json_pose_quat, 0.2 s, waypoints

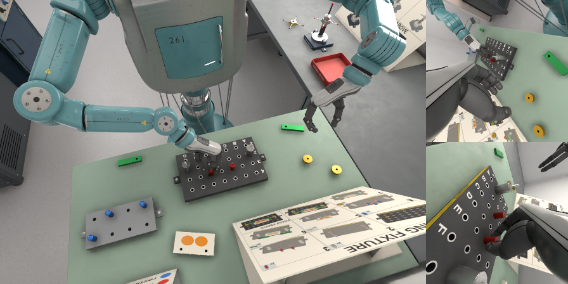R 469 -36 41, 48 -7 -87, 17 99 2, 4, tips 16 33 124, 16 58 125, 7 45 62. L 470 297 161, 42 6 -91, 15 98 13, 38, tips 15 -20 125, 23 -74 125, 6 -73 125. Base. Camera 759 -77 719, -50 9 -86, 25 97 -4
{"right": {"position": [0.469, -0.036, 0.041], "rotation": [0.252, 0.083, 0.964, -0.014], "gripper": 0.004, "thumb": [0.016, 0.033, 0.124], "index": [0.016, 0.058, 0.125], "middle": [0.007, 0.045, 0.062]}, "left": {"position": [0.470, 0.297, 0.161], "rotation": [0.210, 0.088, 0.972, 0.049], "gripper": 0.038, "thumb": [0.015, -0.020, 0.125], "index": [0.023, -0.074, 0.125], "middle": [0.006, -0.073, 0.125]}, "base": [0.000, 0.000, 0.000]}

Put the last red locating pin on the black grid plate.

{"right": {"rotation": [0.253, 0.083, 0.964, -0.014], "gripper": 0.000, "thumb": [0.018, 0.040, 0.122], "index": [0.017, 0.051, 0.123]}, "left": {"gripper": 0.039, "middle": [0.006, -0.074, 0.125]}}
